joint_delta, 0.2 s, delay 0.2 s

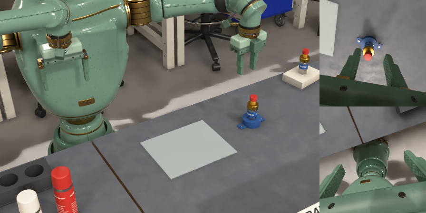R joints 133 32 -93 113 -96 112 -136, 399 -100 255, 0 0 -100, 0 -100 0, 110. L joints 109 74 -80 94 145 -137 -98, 472 465 191, 0 0 -100, -18 98 0, 42. Torso joints 253. Base. Camera 1660 -309 1004, -77 30 -56, 39 92 -3

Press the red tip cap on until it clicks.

done
